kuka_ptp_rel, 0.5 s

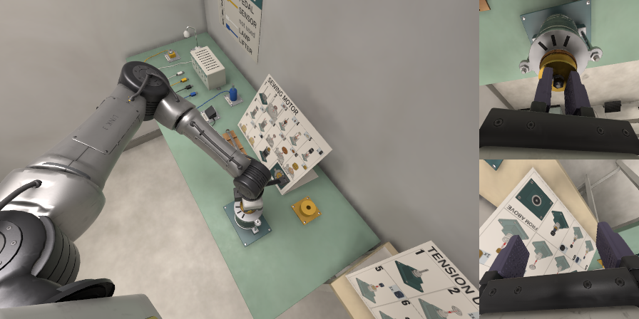R joints -22 46 25 118 52 -94 138, 326 -512 1108, 18 1 -98, -71 69 -13, 94. L joints 73 43 -112 116 62 -67 -136, 389 184 1047, 0 0 -100, -61 -79 0, 20. Torso joints 600. Base. Head 45 61. Camera 206 46 1731, 34 34 -88, 71 -71 0

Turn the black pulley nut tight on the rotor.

L: PTP_REL {A1 -3.39, A2 1.02, A3 4.34, A4 0.10, A5 -0.87, A6 -2.58, A7 22.65}
